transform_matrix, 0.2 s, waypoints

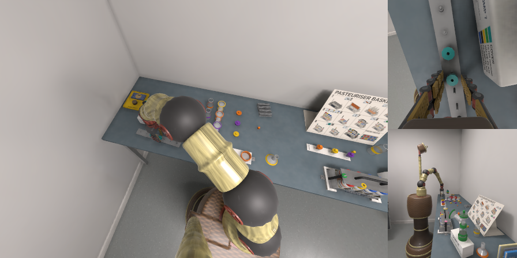R 348 554 36, 0 0 -100, 99 -13 0, 40. Base. Camera 38 219 891, 45 14 -88, 30 -95 0
matrix: 0.127 0.992 -0.004 0.348 0.992 -0.127 -0.004 0.554 -0.004 -0.003 -1.000 0.036; gripper: 0.040
base: 0.000 0.000 0.000

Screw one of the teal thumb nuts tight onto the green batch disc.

matrix: 0.126 0.992 -0.002 0.348 0.992 -0.126 -0.002 0.553 -0.002 -0.001 -1.000 0.033; gripper: 0.022
